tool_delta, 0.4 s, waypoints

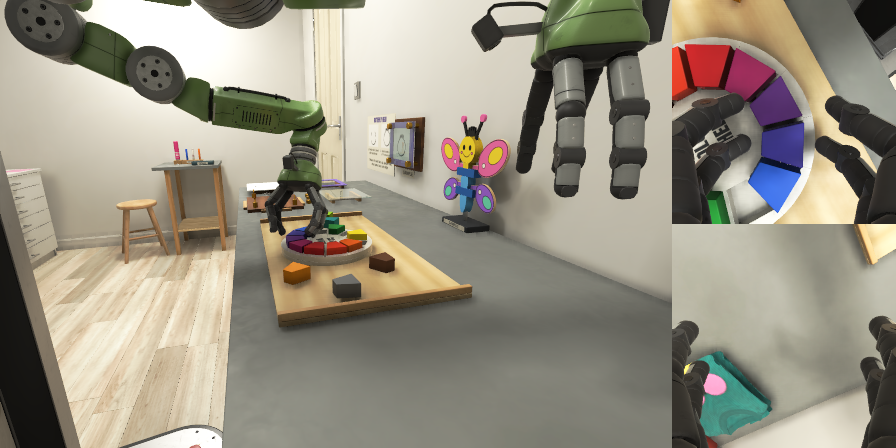R 213 40 325, 0 100 0, 28 0 96, 126, tips 18 -74 147, 18 74 147, -18 74 147, -18 -74 147. L -94 205 709, -12 90 -43, -96 0 27, 62, tips 18 39 146, 18 -39 147, -18 -35 146, -18 35 146. Base. Camera 258, 0 27 96, 100 2 0

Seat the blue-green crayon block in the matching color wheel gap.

R500500500m500500500r500500500 L457490445499500503501t500500500i500500500m500497501r500503500 B500500500
